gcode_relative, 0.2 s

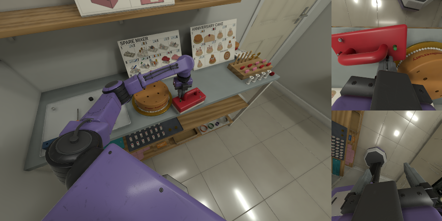R 341 -319 375, 0 0 -100, 0 -100 0, 94. L 585 214 80, 0 0 -100, -69 72 0, 7. Base. Head 31 55. Camera 112 37 624, 49 29 -82, 52 -86 0

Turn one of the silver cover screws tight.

T2 G91 G1 X0.0 Y0.0 Z0.0 A0.0 B0.0 C0.0 S22.3
